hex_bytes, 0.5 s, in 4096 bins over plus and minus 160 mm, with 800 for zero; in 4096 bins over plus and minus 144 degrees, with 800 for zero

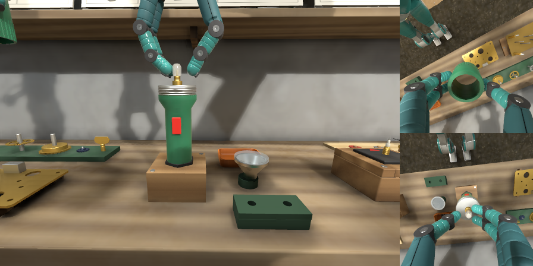R -27 -32 258, -1 100 -1, -100 -1 8, 19, tips 0 -18 146, 12 17 146, -12 17 147. L -240 -94 213, 0 100 0, -85 0 52, 51, tips 0 34 145, 12 -33 147, -12 -33 147. Base. Head 0 14. Camera 153, 0 24 97, 100 0 0

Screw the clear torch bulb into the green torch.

7D481C8058067FC486D99800800800800800800800800800800800800800800800B7D800800800800800800800800800800800800800800
